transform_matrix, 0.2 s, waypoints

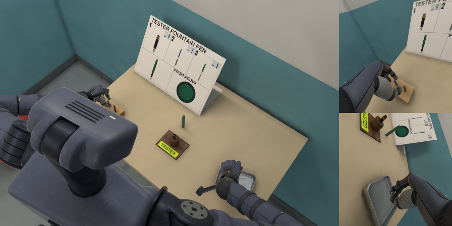R 432 -280 70, 22 -37 -90, 86 51 0, 0, tips 15 39 124, 25 54 125, 7 53 125, -10 42 56, -22 41 51. L 498 333 109, 24 -32 -92, -79 -61 0, 10, tips 15 -29 124, 15 -65 125, 6 -43 74, -10 -40 66, -22 -39 59. Base. Camera -85 -262 1274, 47 24 -85, 45 -89 0
right matrix: -0.464 0.857 0.223 0.432 0.775 0.515 -0.366 -0.280 -0.429 0.003 -0.903 0.070; gripper: 0.000; thumb: 0.015 0.039 0.124; index: 0.025 0.054 0.125; middle: 0.007 0.053 0.125; ring: -0.010 0.042 0.056; little: -0.022 0.041 0.051
left matrix: 0.561 -0.791 0.244 0.498 -0.725 -0.612 -0.316 0.333 0.399 0.000 -0.917 0.109; gripper: 0.010; thumb: 0.015 -0.029 0.124; index: 0.015 -0.065 0.125; middle: 0.006 -0.043 0.074; ring: -0.010 -0.040 0.066; little: -0.022 -0.039 0.059
base: 0.000 0.000 0.000

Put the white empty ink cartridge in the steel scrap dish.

right matrix: -0.458 0.858 0.234 0.432 0.768 0.514 -0.383 -0.283 -0.449 0.005 -0.894 0.069; thumb: 0.018 0.057 0.117; index: 0.022 0.045 0.122; middle: 0.006 0.045 0.121; ring: -0.010 0.041 0.056; little: -0.021 0.041 0.052
left matrix: 0.568 -0.796 0.210 0.501 -0.745 -0.605 -0.280 0.361 0.350 0.003 -0.937 0.112; gripper: 0.011; index: 0.015 -0.064 0.125; middle: 0.007 -0.043 0.074; little: -0.021 -0.039 0.059
